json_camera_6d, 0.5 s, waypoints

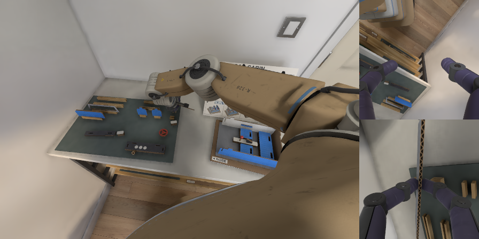R -9 -83 790, 24 3 97, -32 95 5, 0, tips 0 -8 146, 0 8 146. L -339 163 58, -1 62 78, -87 38 -31, 60, tips 0 39 146, 0 -38 146. Base. Head -31 52. Camera 650, 0 -62 -78
{"right": {"position": [-0.009, -0.083, 0.790], "rotation": [0.915, 0.326, -0.238, -0.322, 0.945, 0.054], "gripper": 0.000, "thumb": [0.000, -0.008, 0.146], "index": [0.000, 0.008, 0.146]}, "left": {"position": [-0.339, 0.163, 0.058], "rotation": [0.485, 0.688, -0.540, -0.874, 0.376, -0.307], "gripper": 0.060, "thumb": [0.000, 0.039, 0.146], "index": [0.000, -0.038, 0.146]}, "base": [0.000, 0.000, 0.000], "head": [-0.549, 0.900]}

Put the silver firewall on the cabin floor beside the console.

{"right": {"position": [-0.008, -0.109, 0.755], "rotation": [0.914, 0.326, -0.243, -0.323, 0.945, 0.051], "gripper": 0.000, "thumb": [0.000, -0.001, 0.143], "index": [0.000, 0.000, 0.143]}, "left": {"position": [-0.339, 0.163, 0.058], "rotation": [0.485, 0.688, -0.540, -0.874, 0.375, -0.308], "gripper": 0.060, "thumb": [0.000, 0.039, 0.146], "index": [0.000, -0.038, 0.146]}, "base": [0.000, 0.000, 0.000], "head": [-0.549, 0.899]}
